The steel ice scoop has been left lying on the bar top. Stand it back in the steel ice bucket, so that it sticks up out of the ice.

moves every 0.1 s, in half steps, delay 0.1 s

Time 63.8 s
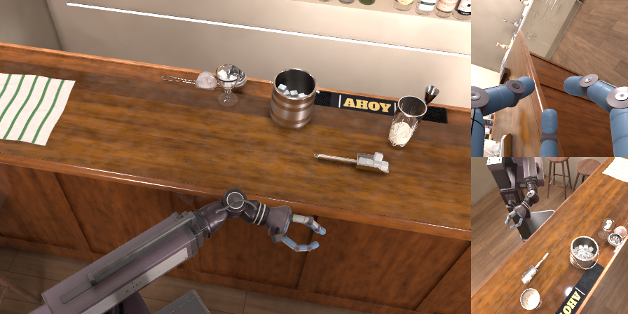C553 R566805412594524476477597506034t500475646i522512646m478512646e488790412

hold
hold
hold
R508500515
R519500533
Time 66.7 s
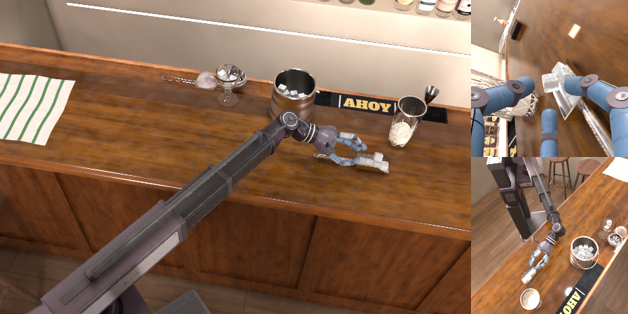C553 R605808487593532482469595506034t500475646i522512646m478512646e531789480

R475542506505498521500
R475542506505498521500
R483536503503500519500
R491530503503500517500
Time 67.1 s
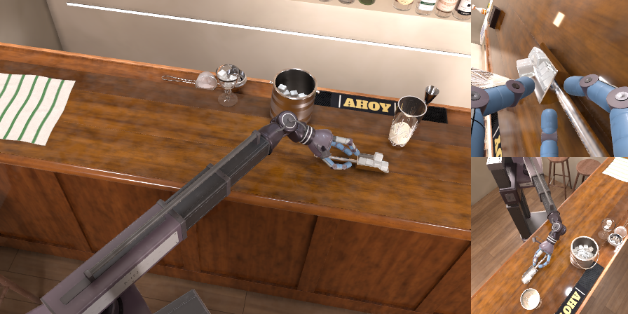C553 R600816488588544484456590509034t500475646i522512646m478512646e529789479

R498522502502500512500
R500514500
hold
R500504500500500502500
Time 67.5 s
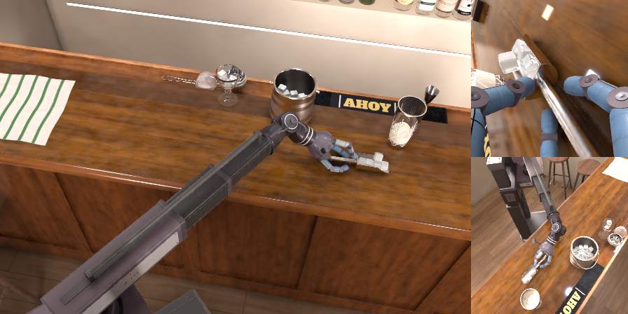C553 R600820488585551484450586510034t500475646i522512646m478512646e530789480

R500502500
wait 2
R500502500
R500508500e500508500
R500512500e500514500
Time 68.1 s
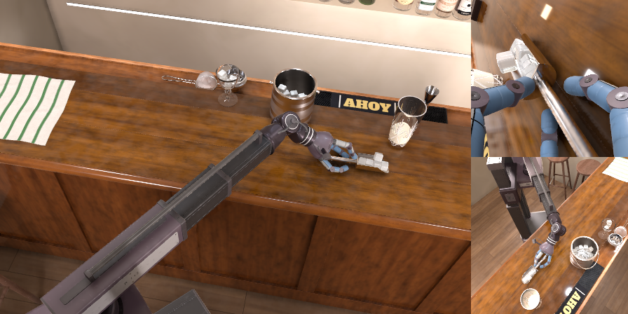C553 R600820488584551484450586509034t500475646i522512646m478512646e531789480

hold
R500504500
Ri500503501m500503501
hold
